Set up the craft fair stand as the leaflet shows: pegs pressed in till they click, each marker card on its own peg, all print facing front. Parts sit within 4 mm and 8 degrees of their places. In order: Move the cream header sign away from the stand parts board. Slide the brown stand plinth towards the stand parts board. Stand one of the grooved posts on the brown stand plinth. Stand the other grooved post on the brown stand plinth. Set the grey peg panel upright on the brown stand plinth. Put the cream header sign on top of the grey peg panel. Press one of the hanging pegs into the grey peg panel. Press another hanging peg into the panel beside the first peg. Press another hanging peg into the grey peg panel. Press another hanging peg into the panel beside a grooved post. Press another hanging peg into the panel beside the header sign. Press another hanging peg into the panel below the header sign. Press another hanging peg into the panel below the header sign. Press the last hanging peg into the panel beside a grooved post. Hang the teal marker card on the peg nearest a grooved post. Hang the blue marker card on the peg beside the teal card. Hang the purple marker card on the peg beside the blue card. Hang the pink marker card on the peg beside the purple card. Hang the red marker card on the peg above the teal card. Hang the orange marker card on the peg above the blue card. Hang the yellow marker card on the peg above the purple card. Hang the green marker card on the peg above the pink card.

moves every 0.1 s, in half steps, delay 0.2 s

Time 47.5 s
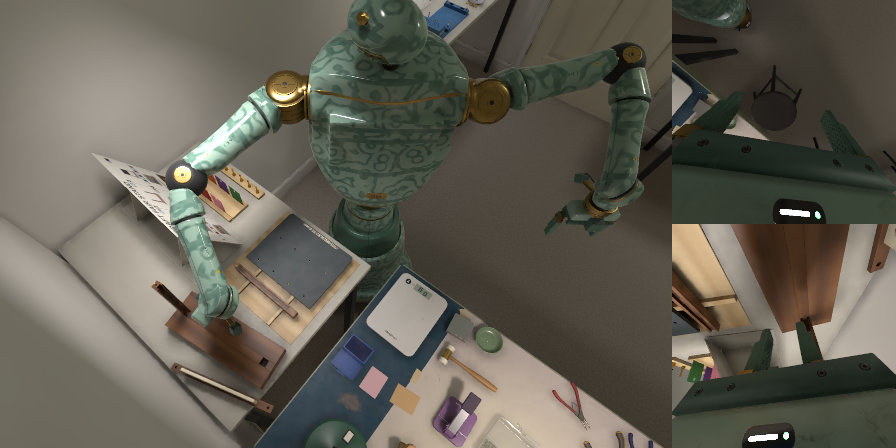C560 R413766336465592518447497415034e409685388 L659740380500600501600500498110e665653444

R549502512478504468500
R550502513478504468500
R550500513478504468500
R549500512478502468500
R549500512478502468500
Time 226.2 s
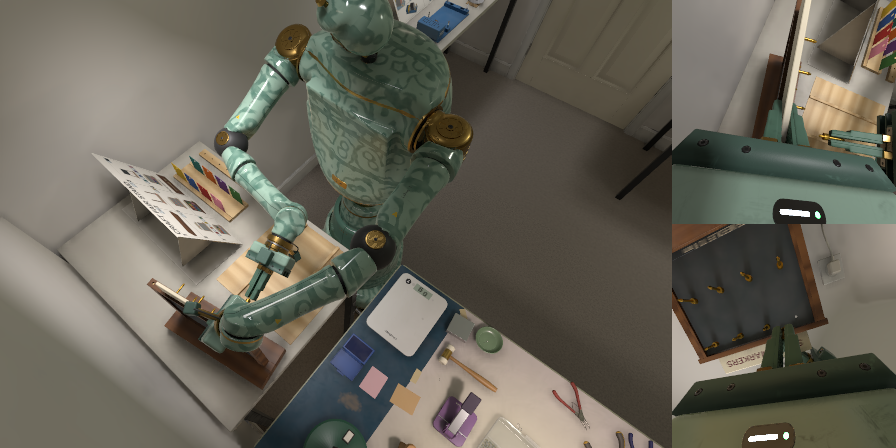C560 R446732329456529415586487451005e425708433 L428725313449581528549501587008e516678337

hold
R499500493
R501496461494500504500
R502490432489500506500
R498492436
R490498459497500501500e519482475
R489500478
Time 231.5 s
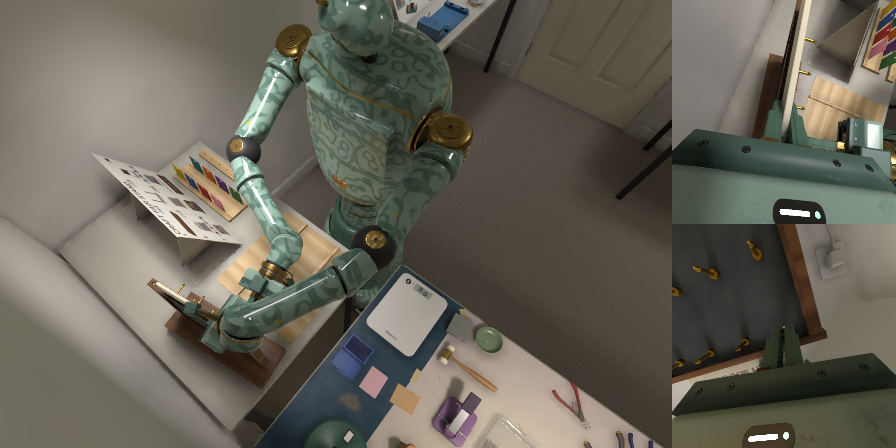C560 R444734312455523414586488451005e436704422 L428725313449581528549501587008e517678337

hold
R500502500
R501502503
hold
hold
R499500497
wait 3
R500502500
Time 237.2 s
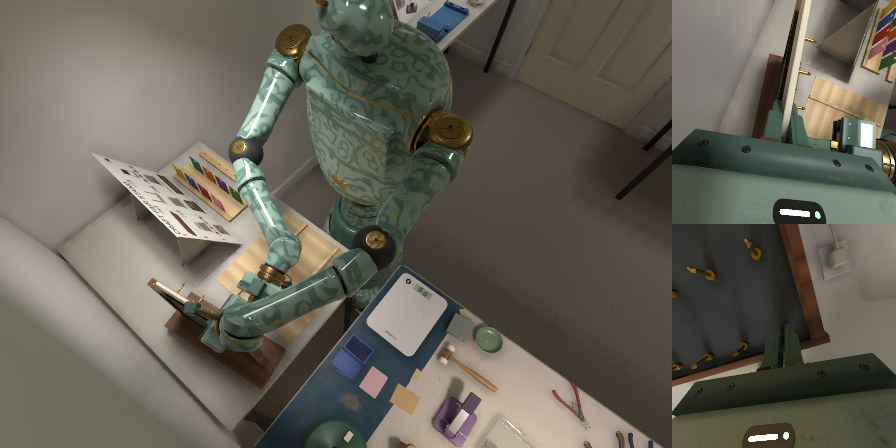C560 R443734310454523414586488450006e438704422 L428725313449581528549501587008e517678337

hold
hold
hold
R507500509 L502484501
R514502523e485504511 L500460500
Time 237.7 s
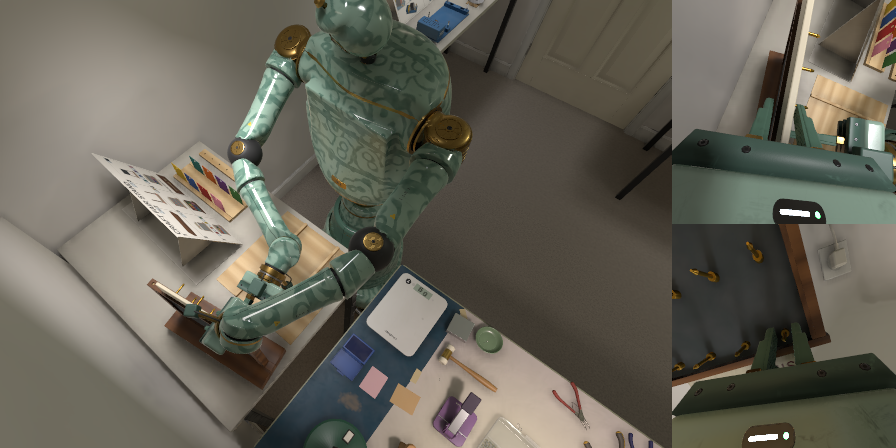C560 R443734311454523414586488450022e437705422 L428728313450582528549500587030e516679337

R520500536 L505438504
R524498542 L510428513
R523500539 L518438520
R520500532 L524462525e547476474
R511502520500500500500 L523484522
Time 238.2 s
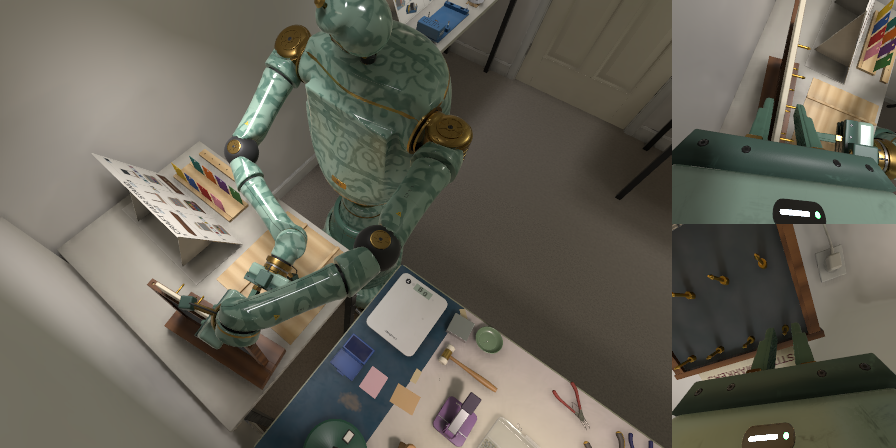C560 R447734318454524414586488451022e433708426 L429714314450582527548501588030e522672333

R505500509 L512494513
hold
L499500502
hold
hold
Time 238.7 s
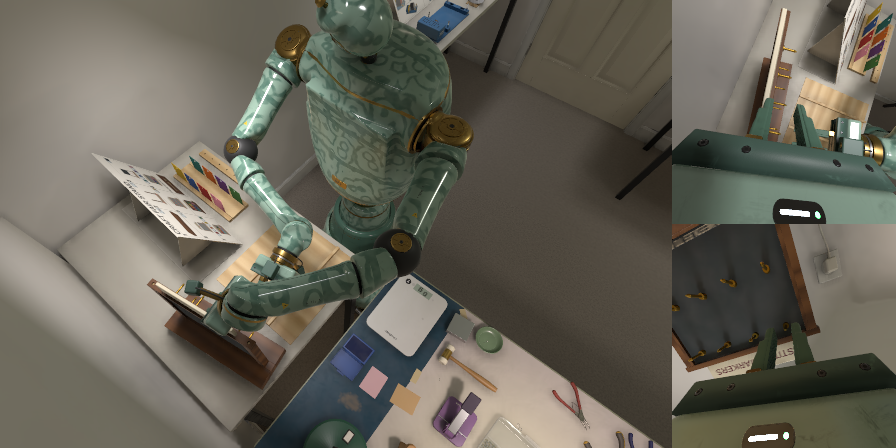C560 R449735322454524414586487451022e433710428 L433711318450582527548500588030e527670331

R502498501
R504498501
hold
hold
hold
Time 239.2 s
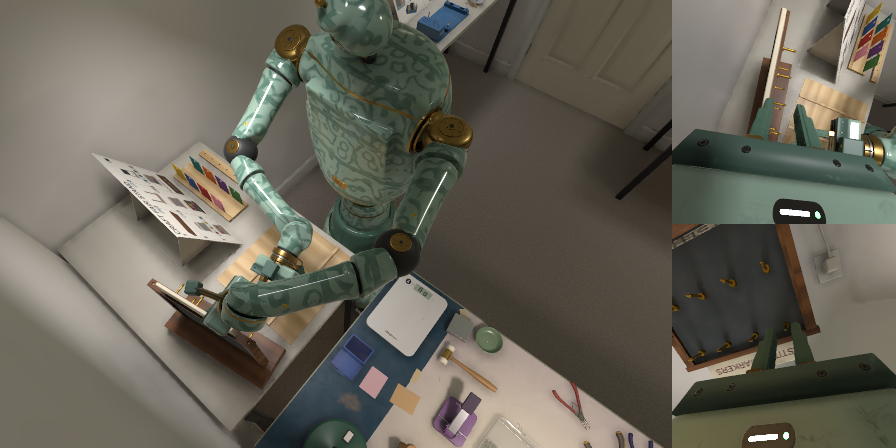C560 R449734322454524414586487451022e433710428 L433711318450582528549500587030e527670331

R501496503 L502496501
R501486503e500484500 L502486501e501498503
R501474503e502468501 L502472501499500502500e497490507
R502460501e506456502 L501460503e496478511
R502452501e505454504 L501454503e493470512
R499446502e503452503 L501448503e492466514
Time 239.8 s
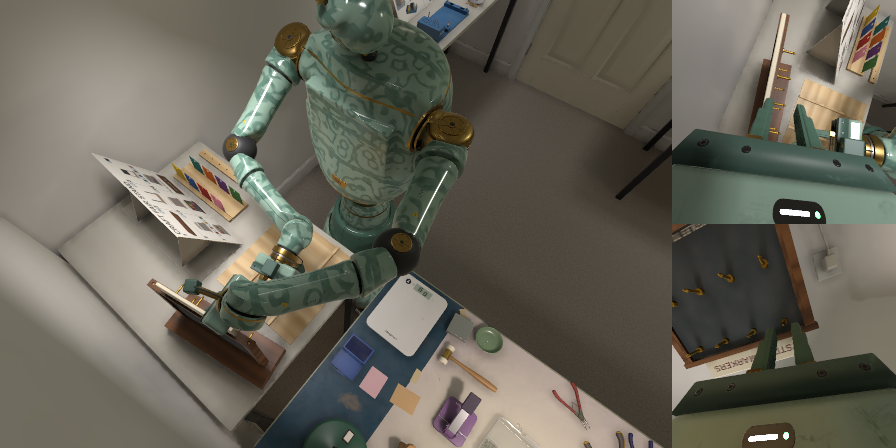C560 R450730322454523414586487451022e433704428 L433707318449582528549501587030e527667332

R499454502e505454504 L499452502e492464514
R500456500e505452504 L500456500e492464514
R502456501e506454502 L501458503e493464512
R502460501e506456502 L502460501e493464512
R501462503e506456502 L502462501e493464512
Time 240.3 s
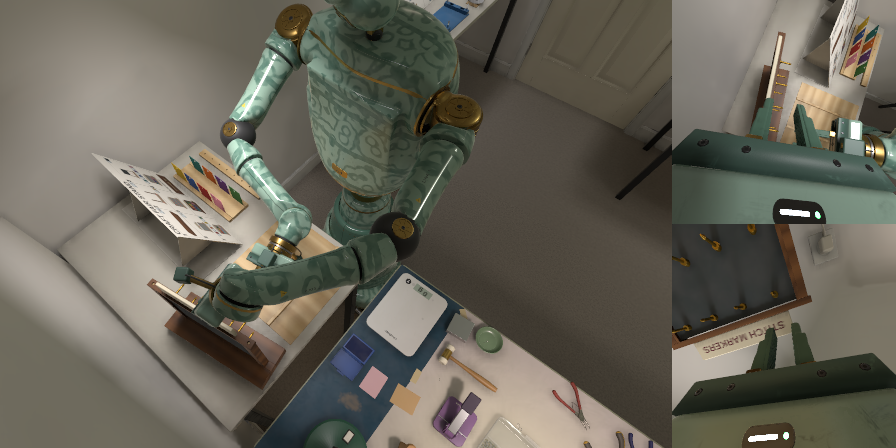C560 R450717322454523414586487451022e434691429 L433694318449582528549501587030e525658335

R500456500e505454504 L499458502e493462512
R500458500e506454502 L499458502500500500500e491460511
R501458503e504454501 L502460501e491462511
R501458503e503454503 L500460500e491464511
R500458500e504456501 L500460500e491464511
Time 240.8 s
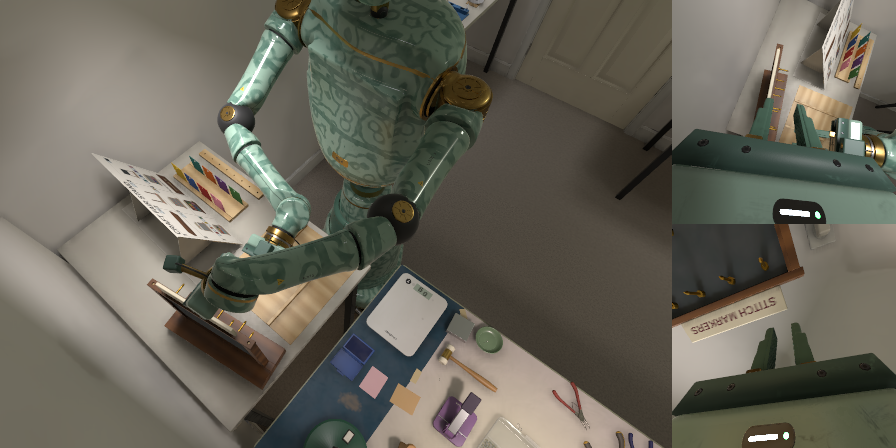C560 R450705322454524414586487451022e436679430 L433682318449582528549501587030e523647339

R500460500e504458501 L500460500e491464511
R500466500e506460502 L502466501e492468510
R500478500e506466500 L501478503e494476510
L500492500500500500500e497492507
L500500500e497502503
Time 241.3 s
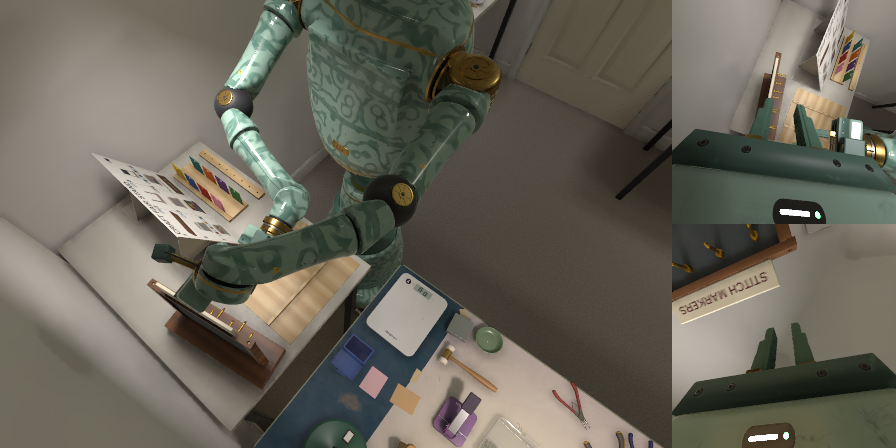C560 R450696322454524414586487451022e437668430 L433673318449582528549501587030e521639341

hold
hold
hold
hold
B500499505
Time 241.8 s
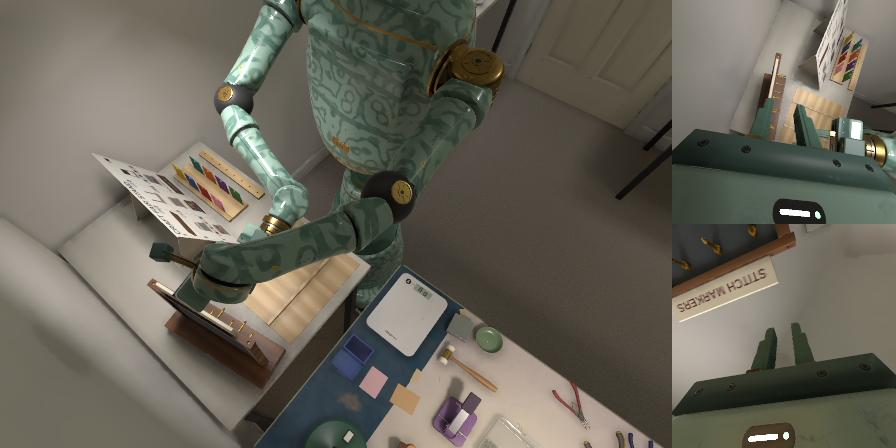C560 R450696322454524414586487451022e437667430 L433673318450582528549500587030e520639342

B500498515
B500497526
B500496536
B500495545
B500494554
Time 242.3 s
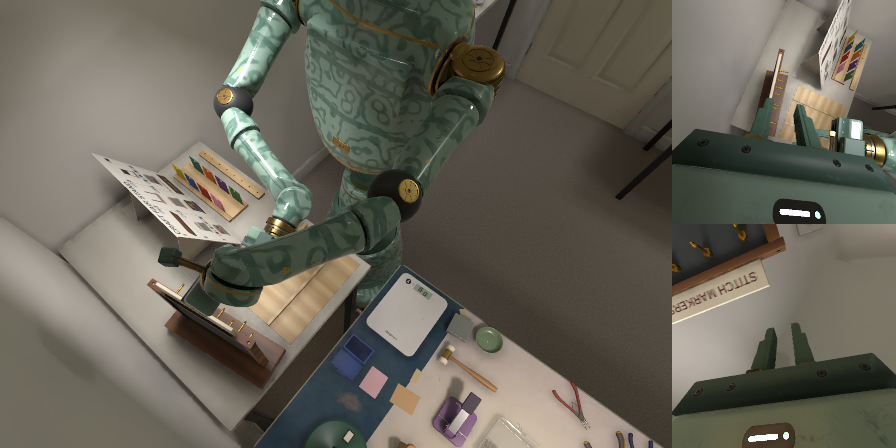C560 R456696318459524412589487455022e438667425 L440673314448582525544501590030e527639342

B501493562
B501493568
B501492574
B501491578
B500491580
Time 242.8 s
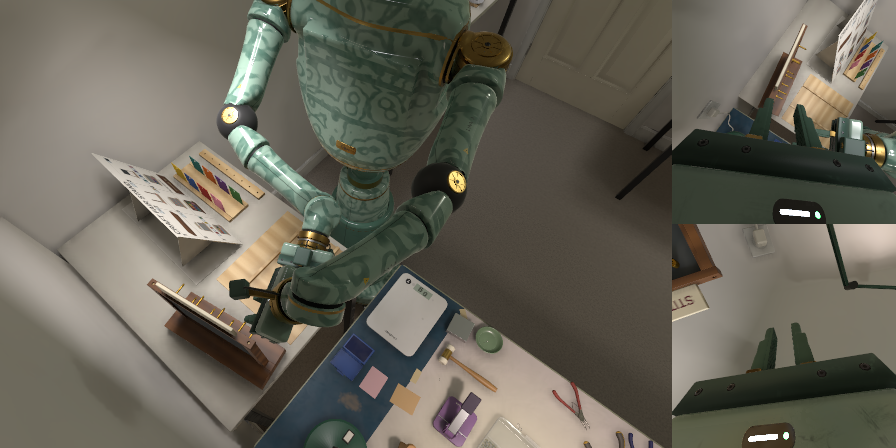C560 R489696307482524404597488479022e444667407 L474673298443582511520500598030e550639348

B500491580
B501491579
B501492577
B501492573
B501492568
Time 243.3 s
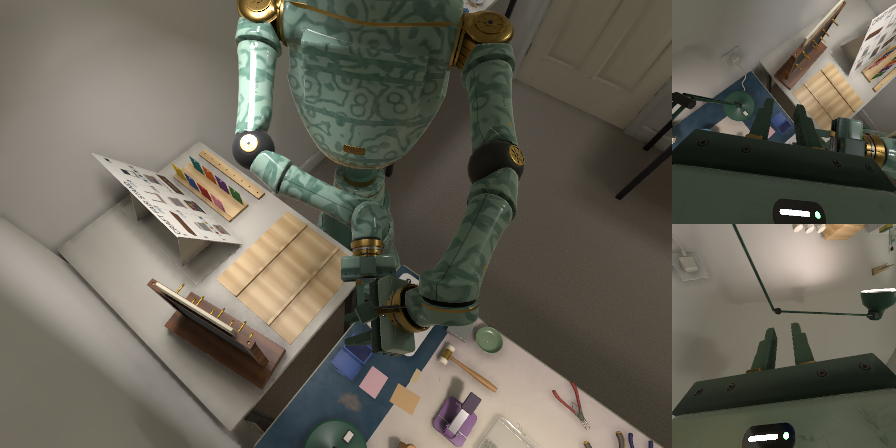C560 R529696306511524403599488508022e457667388 L517673293443582494490501600030e576639362

B500493561
B500494554
R499498503 B500495545
B500496535
B500498524
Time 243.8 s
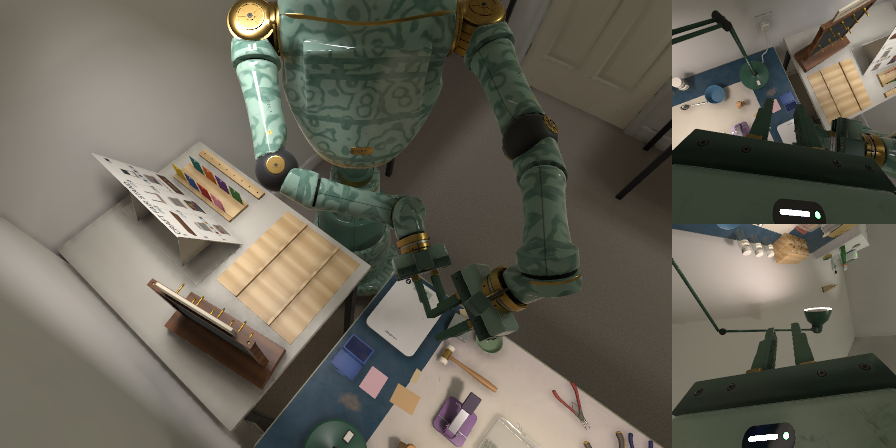C560 R558696312532524408595488530022e470667376 L550673297445582482469501595030e591639378

B500499514
hold
hold
hold
hold
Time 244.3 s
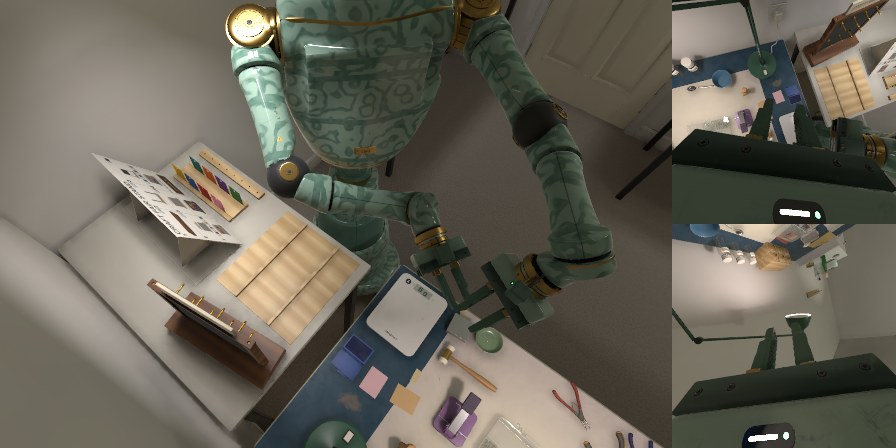C560 R564696315536524410593488534022e473667374 L557673299446582479464501593030e594639382

hold
hold
E485504
E457511
E423520
E393528
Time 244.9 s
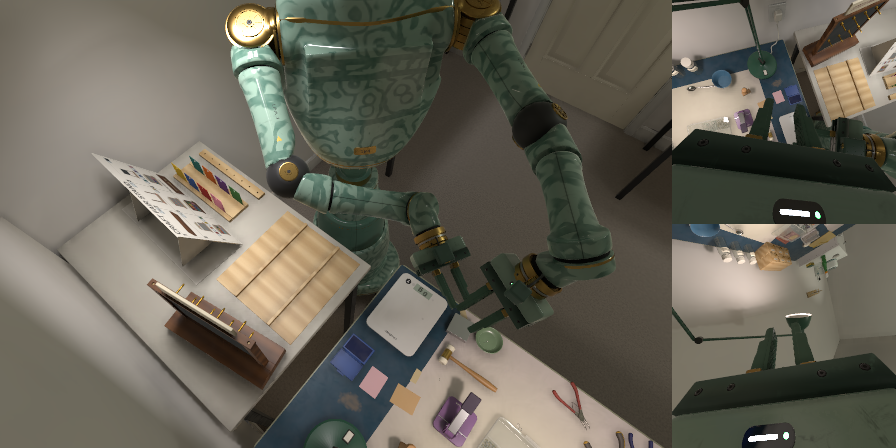C560 R564696314536524410593488534022e473667374 L556673299446582479464501593030e594639381

E376532
E375533
E390529
E421521
hold
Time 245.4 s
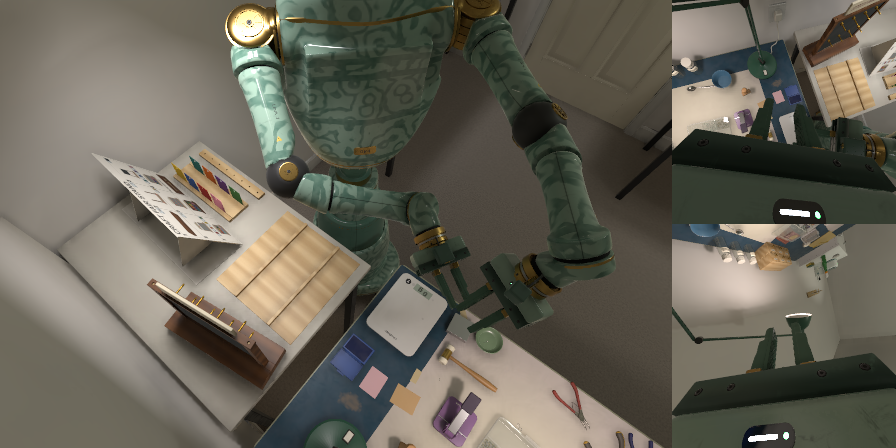C560 R564696314536524410593488534022e473667374 L556673299446582479464501593030e594639381

hold
hold
hold
hold
hold
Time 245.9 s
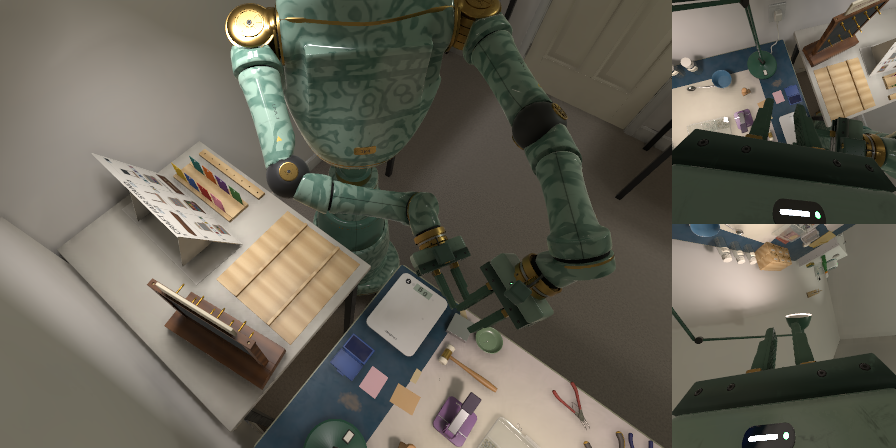C560 R564696314536524410593488534022e473667374 L556673299446582479464501593030e594639381

hold
R485492508503492495540
R471486515507482490500
R457480520510474485500
R451476523510470483500
R448474526511468481500e391468486
R450472527509466480500e394466494
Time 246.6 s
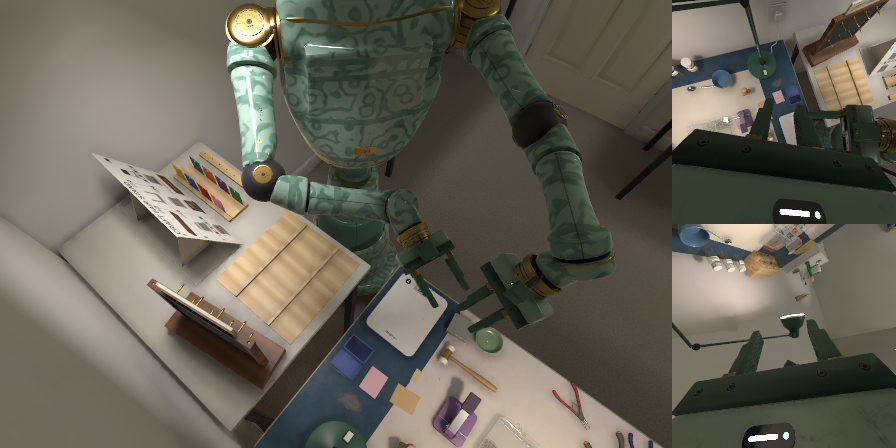C560 R554691319556524421582475551062e455665370 L556673299446582479464501593030e594639381

R450474527509466480500e401472504
R449472529511466481500
R448470531511466481500
R449470529511468481500
R449472529511468481500
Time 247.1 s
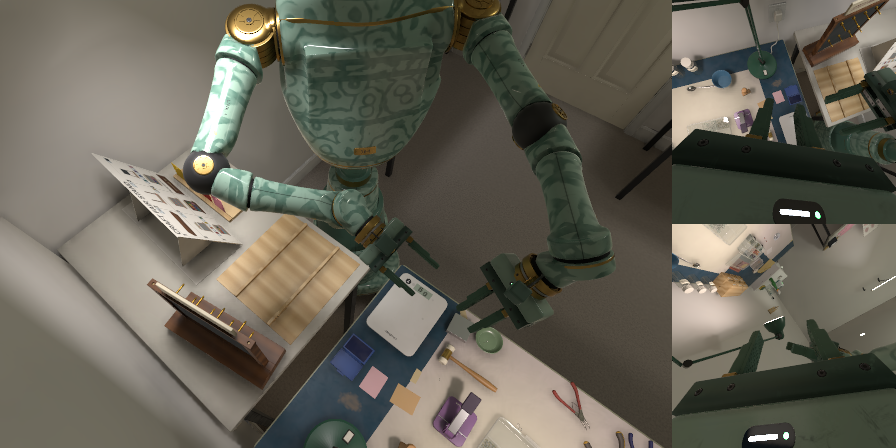C560 R542685325579519441561458568062e429658372 L556673299446582479464501593030e594639381

R448470531509466480500
R447470532509466480500
R445470532509466482500
R445470532509466482500
R444470529509466480500
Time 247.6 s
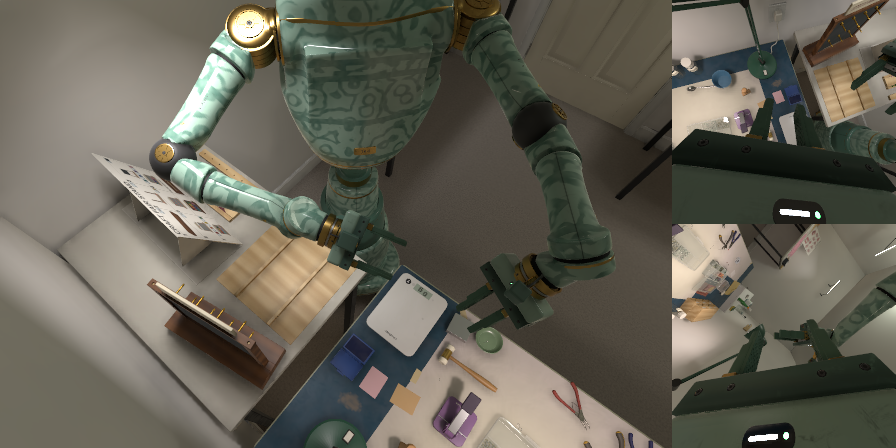C560 R528677332594509468531444577062e411662383 L556673299446582479464501593030e594639381

R444470529511466481500
R442468530511466481500
R437468534510466478500
R431470538510468478500
R422478547512472484500
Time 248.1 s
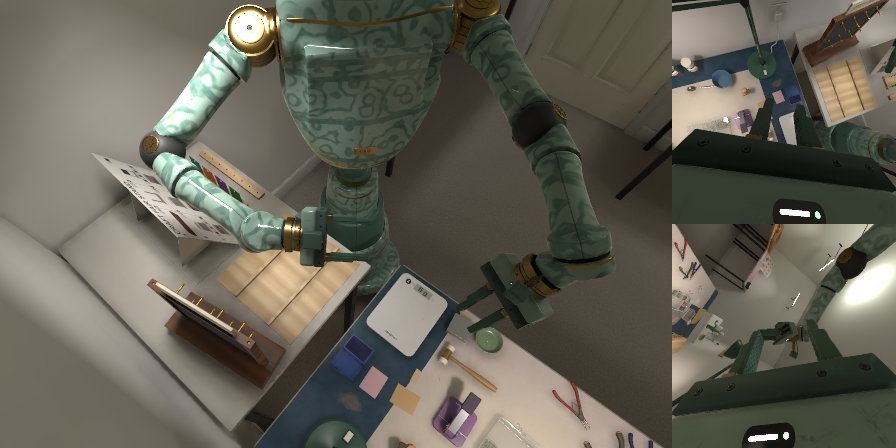C560 R510669341600492501494433574062e403665391 L556673299446582479464501593030e594639381

R414486556512478488500
R413500563512486493500
R417514567512496499500
R423526570511506505500
R429534570508514511500
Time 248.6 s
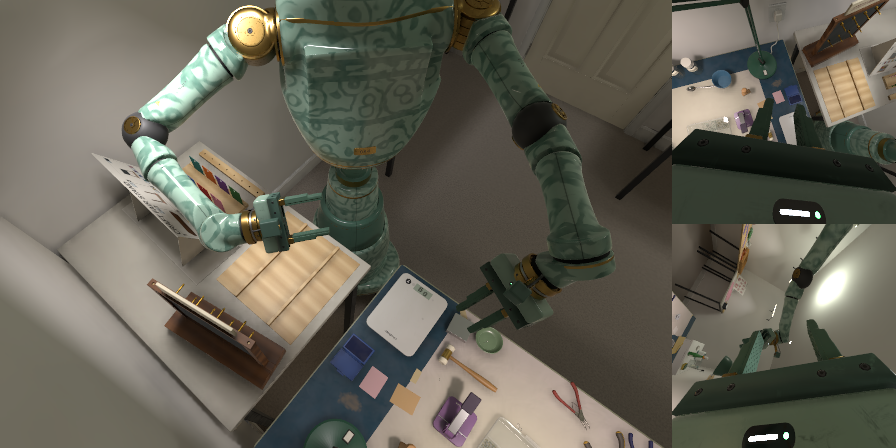C560 R490668355598486512482427566062e391660404 L556673299446582479464500593030e594639381

R434544569506522516500
R439550568507526519500
R442552566506528520500
R444552562505530522500
R444554562505530522500
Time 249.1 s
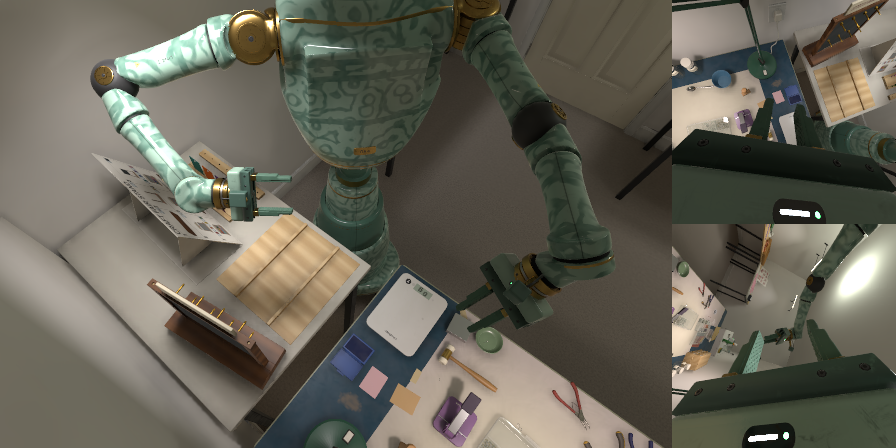C560 R470682374599502487510422562062e378641425 L556673299446582479464500593030e594639381

R444554562505530522500
R444554562503530521500
R444552562503528521500
R441552563505530522500
R441554563505530522500
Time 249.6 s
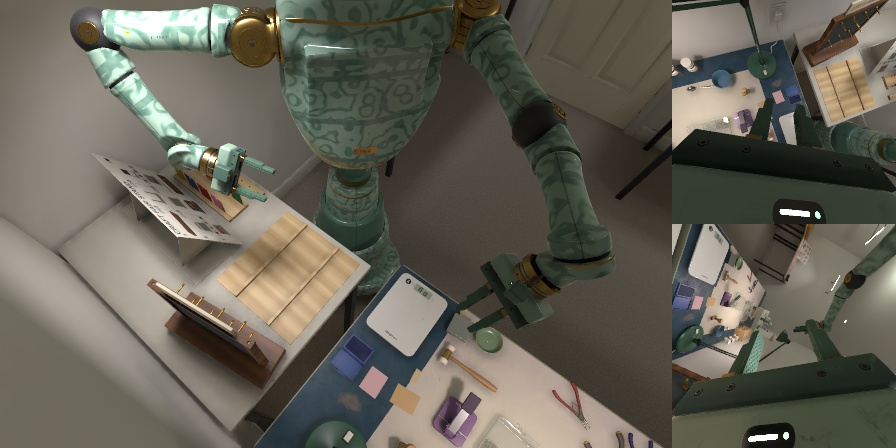C560 R457695389590520463539424552062e376623436 L556673299446582479464500593030e594639381

R441554563505530522500
R441552563504530524500
R439552564504530524500
R439552564503530521500
R439552564503530521500
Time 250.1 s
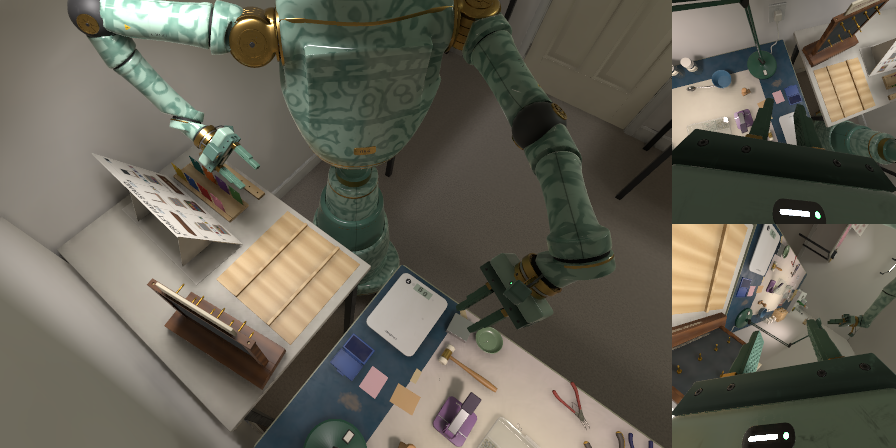C560 R439711408567541439569434531062e377619440 L556673299446582479464501593030e594639381

R439554564505530522500
R439552564505530522500
R439552564504528524500e498566477
R438552566504530524500e499574475
R438552566505530522500
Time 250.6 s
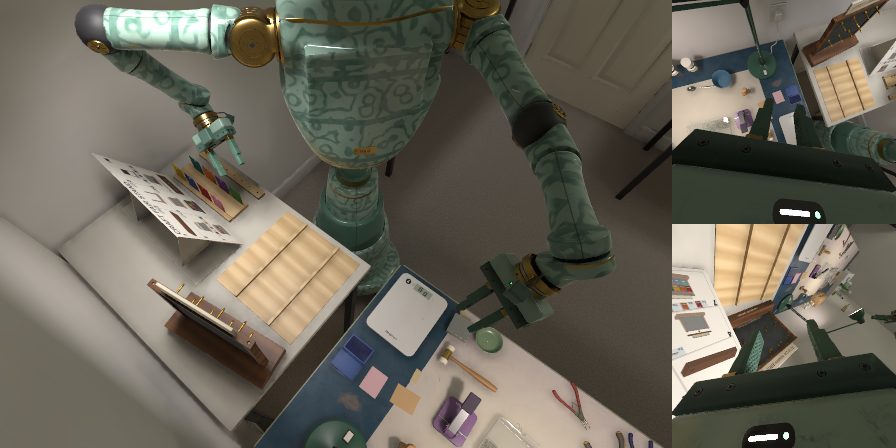C560 R423724423542553426585448510062e376631438 L556673299446582479464501593030e594639381

R438550566503530521500
R444546562503530521500e510578507
R466530539503520512500e507546512
R489510515500508504500
hold
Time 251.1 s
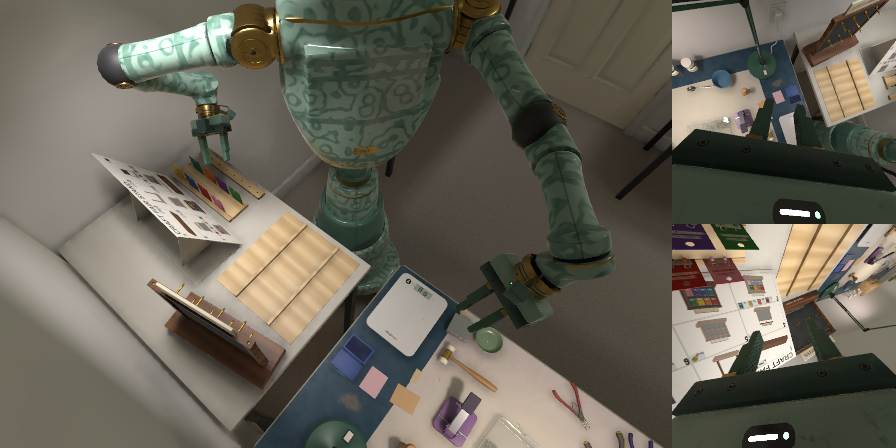C560 R408736439512561422592464486062e377649438 L556673299446582479464501593030e594639381

hold
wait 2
R501500498
R502500496
hold
hold
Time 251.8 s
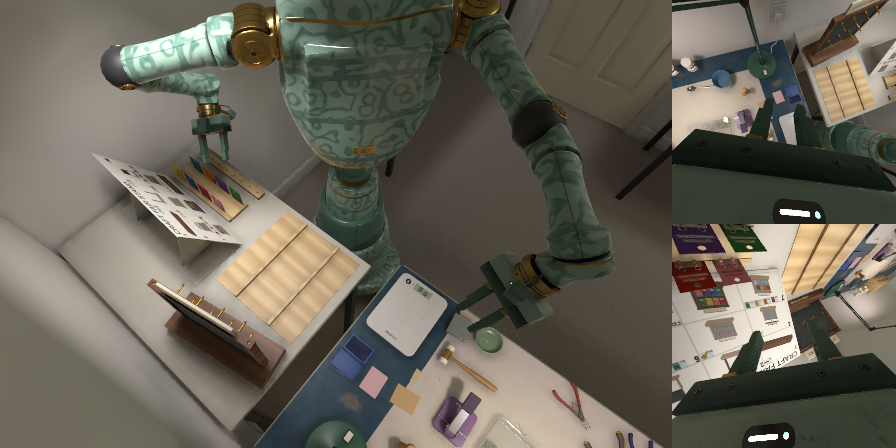C560 R408736439511561422592464485062e377650438 L556673299446582479464501593030e594639381

hold
R473520529503512508500
R447540557503526517500
R436548569503530521500
R434548573504532524500
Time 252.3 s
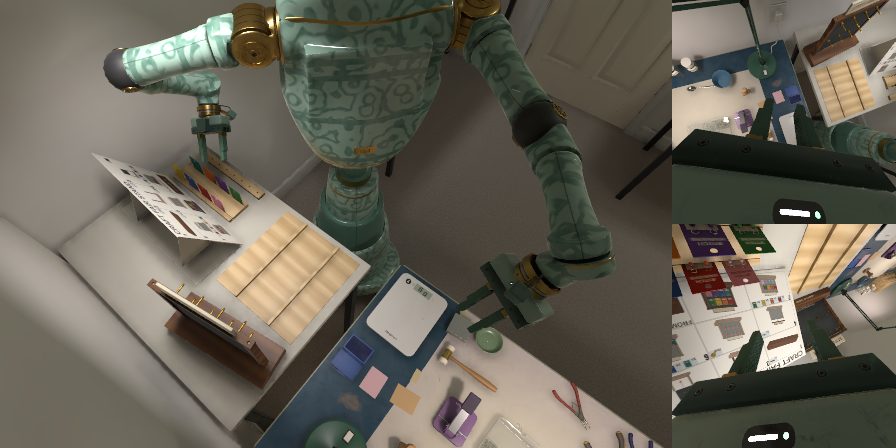C560 R401741446497562422592471474062e379656440 L556673299446582479464500593030e594639381

R434546573504532524500
R436546574505532522500
R436546574505532522500
R438548570505532522500
R442556557506528520500
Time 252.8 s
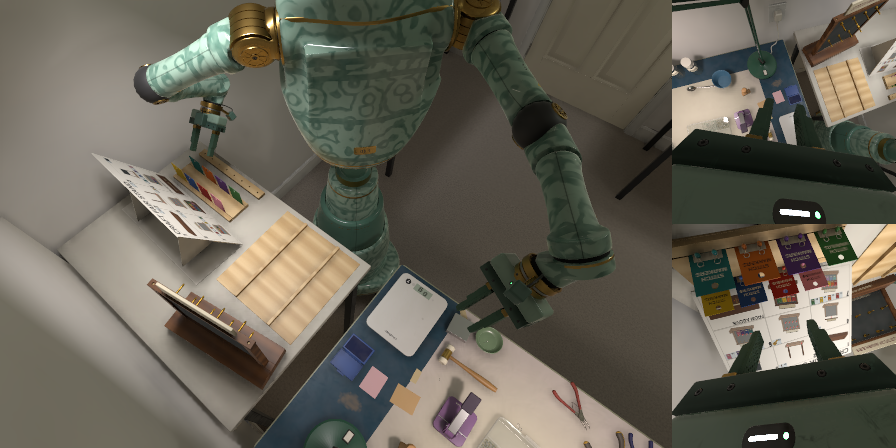C560 R386753464467561428586489451062e386672449 L556673299446582479464500593030e594639381

R451562539506522516500
R470552517503514508500e532540511
R486538502
R493524497502504501500
R495514497
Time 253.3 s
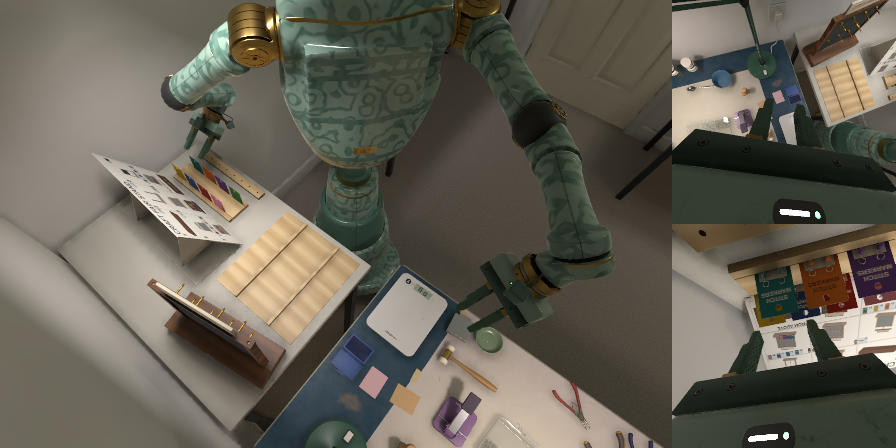C560 R375767472450558436578499438062e395684455 L556673299446582479464501593030e594639381

R498508499
hold
R500502500
hold
hold
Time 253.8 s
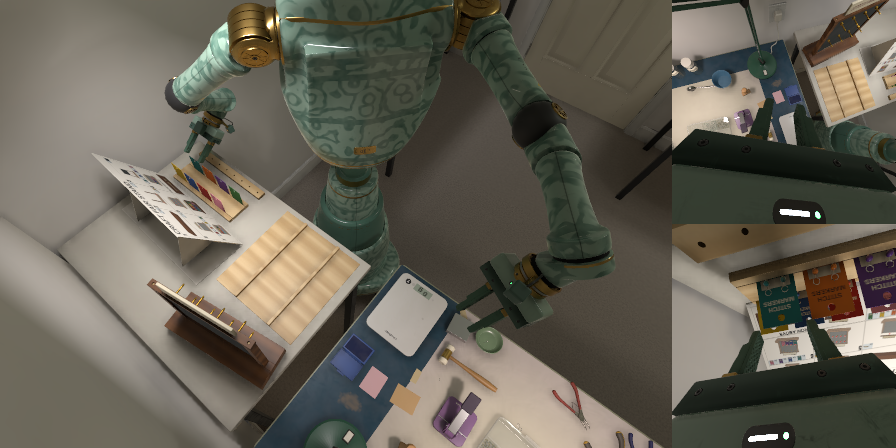C560 R375769471449559437578500437062e396685455 L556673299446582479464501593030e594639381

hold
hold
hold
R499498502
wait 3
R505514504
R506528510
R508532511499502497500
R505530504
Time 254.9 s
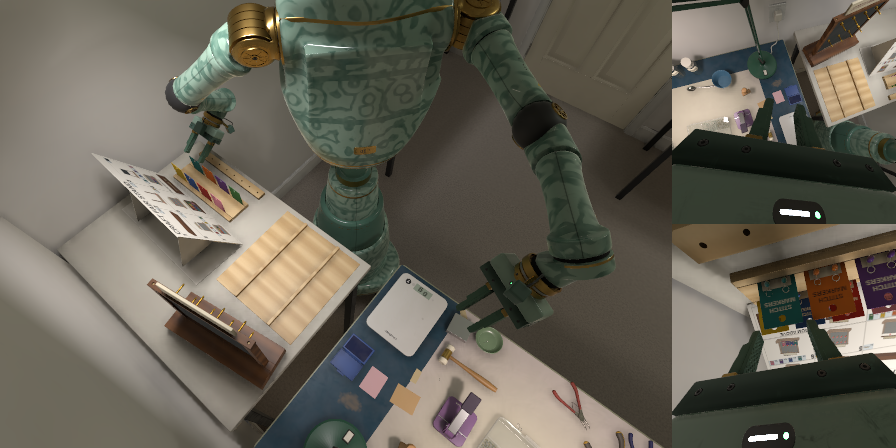C560 R375772472449559437578500437062e398687457 L556673299446582479464501593030e594639381

R497526496
R491518491
R493508492
hold
hold
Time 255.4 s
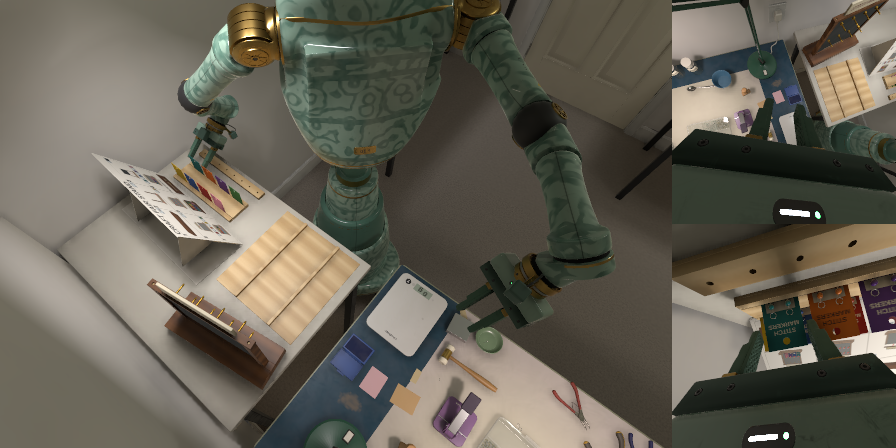C560 R375778472449559437577499436062e402690459 L556673299446582479464501593030e594639381

hold
R502500501500500500497
R500500500500500500496
R500498500500500500497
hold
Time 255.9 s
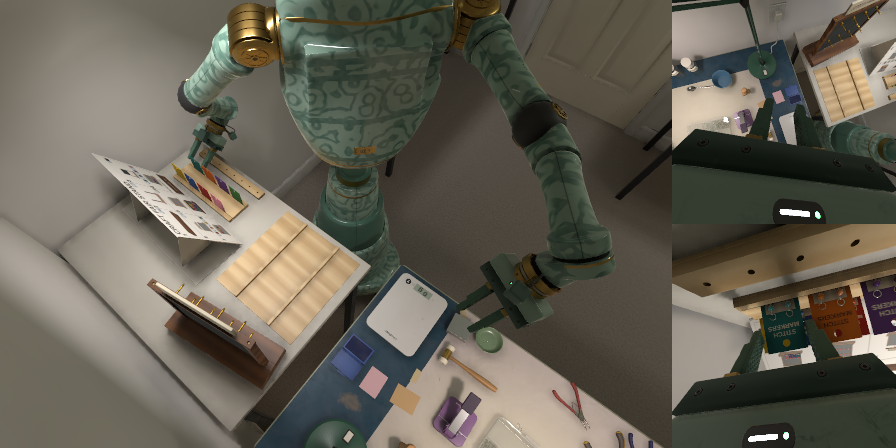C560 R375778472449559437577499436056e402690459 L556673299446582479464501593030e594639381

R500500500500500500497
hold
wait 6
R499492502
R499476502
R500452500e467476476
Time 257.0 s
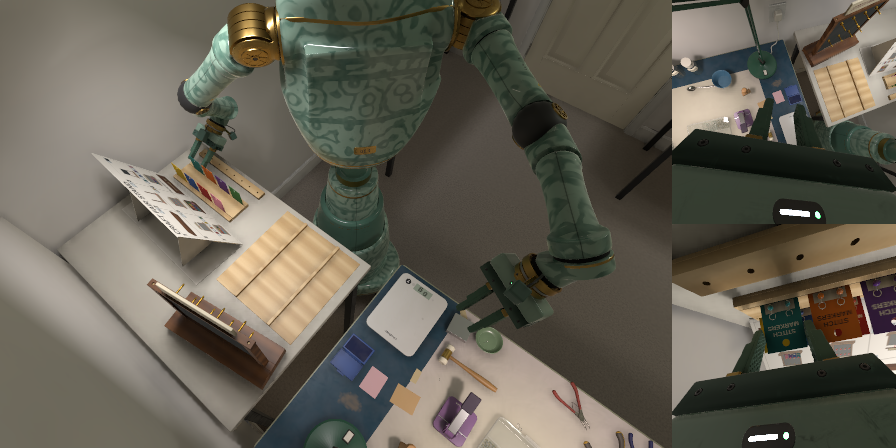C560 R375777472449559437577499436055e401689459 L556673299446582479464501593030e594639381

R499432497e457464469
R498414495501498503500e451450468
R500402491
R510412474500498504500
R527434448499498506500
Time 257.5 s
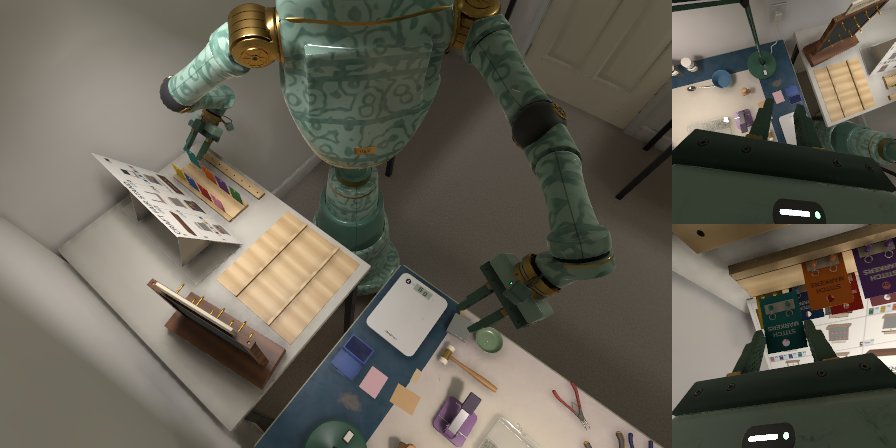C560 R375761471449560438577500436055e390677451 L556673299446582479464501593030e594639381

R540460426499500506500
R548480412499500506500
R552492409498500508500
R552498409499500506500
R552500409500498504500
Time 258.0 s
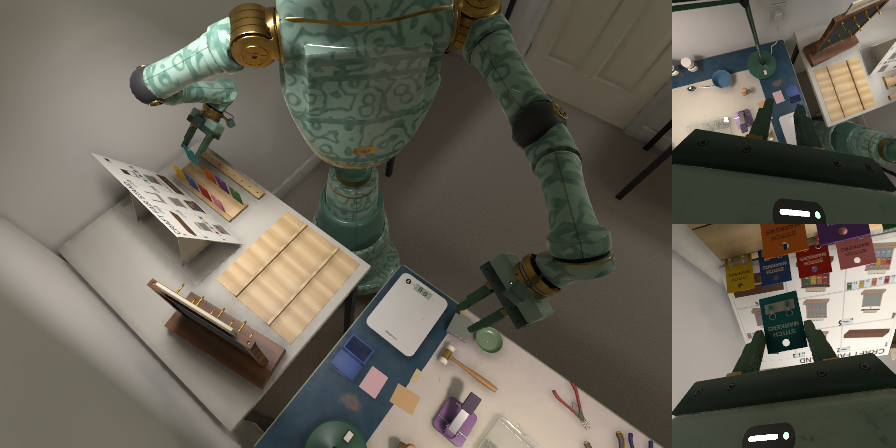C560 R385748451445557439576505436055e383667442 L556673299446582479464501593030e594639381

R550502409500498504500e503504470
R552506409
R552508409499496502500
R552510409
R553510412498496499500
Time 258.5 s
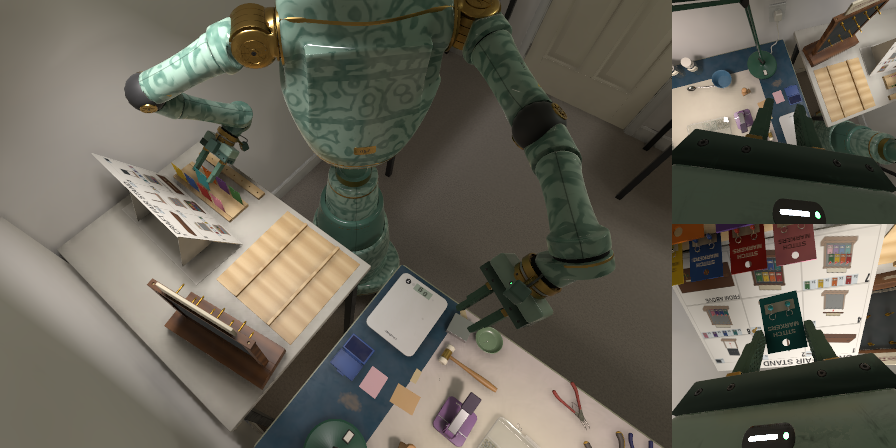C560 R398749429443556439577508436055e384668435 L556673299446582479464501593030e594639381

R554512410499496497500
R551512411499494497500
R552514409499494497500e520522463
R552514409500496496500
R553514412500496496500
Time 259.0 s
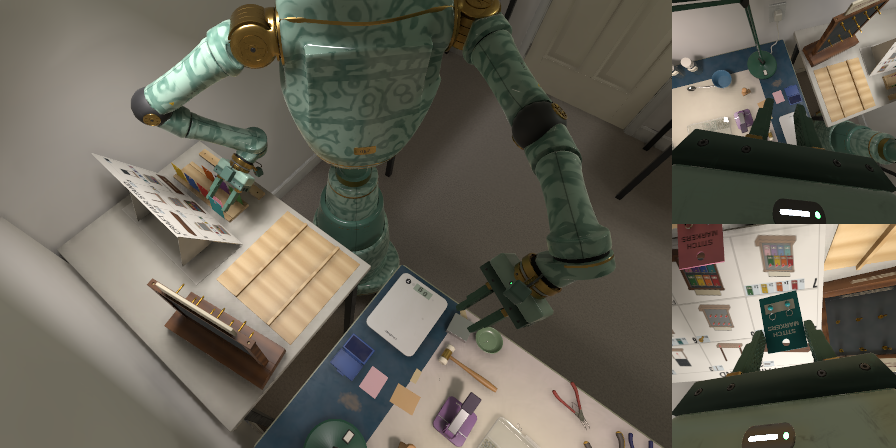C560 R411752405446555436579508439055e388673427 L556673299446582479464501593030e594639381

R553514412500494496500
R551514411499494497500
R552516409499494497500
R552514409498496495500e536522457
R551514411498496495500
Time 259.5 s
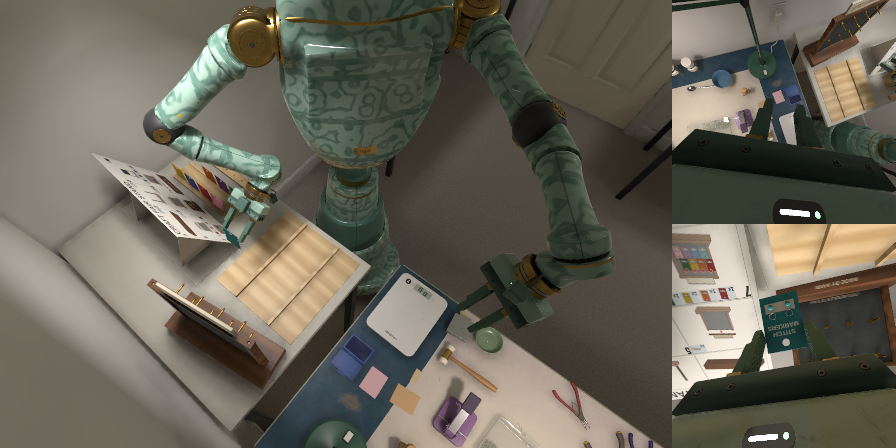C560 R425756380450556434582505443055e396681418 L556673299446582479464501593030e594639381

R553514412500494496500
R553514412500494496500
R552512409500494496500
R552514409499494497500
R551514411499494497500e554516461
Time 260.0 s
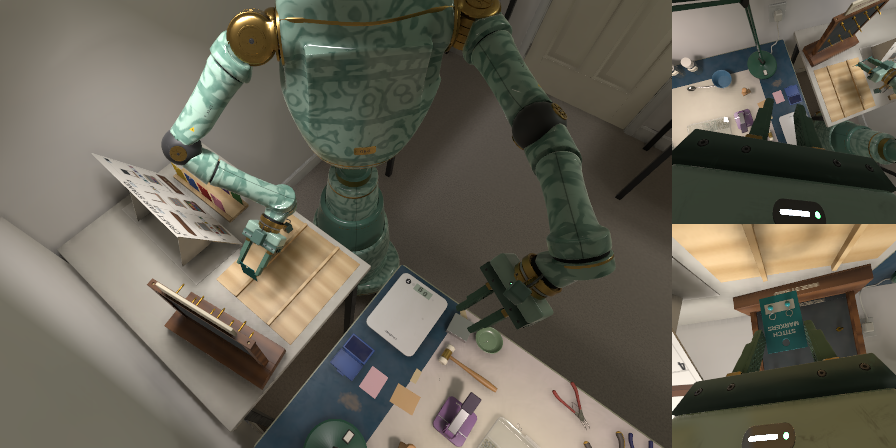C560 R441760353456557431585502447055e408687408 L556673299446582479464501593030e594639381

R551514411500494496500e557512458
R541510433500496496500
R521504470
R504500495
hold
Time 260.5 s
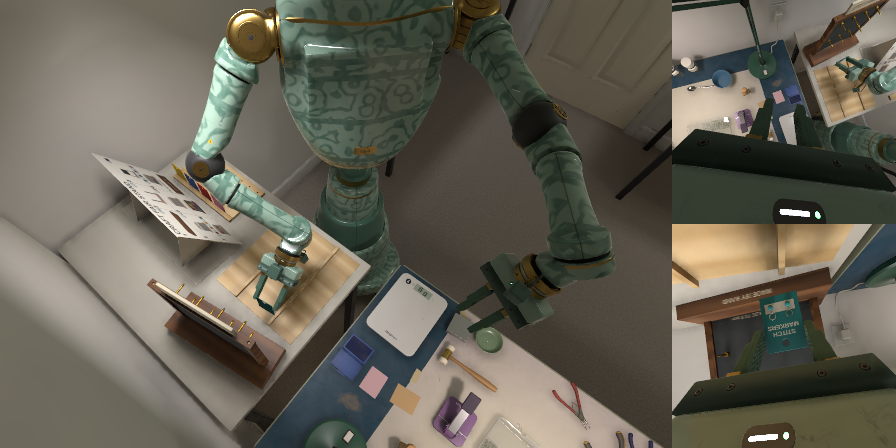C560 R452764335459558430586500450055e420690400 L556673299446582479464501593030e594639381

hold
hold
R501508465500498500500
R502514435
R497512441499498497500
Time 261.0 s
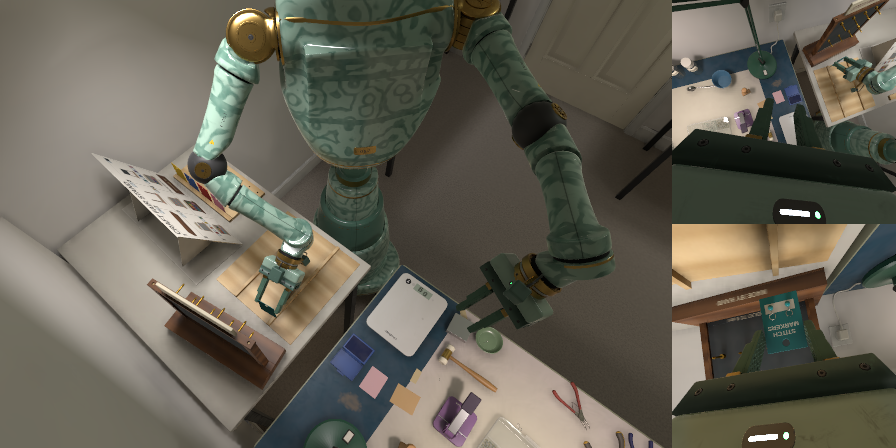C560 R452764332460558429587500450055e421690399 L556673299446582479464501593030e594639381

R491508463
R490504480
R494502490500500500500
R498502495
R499500497
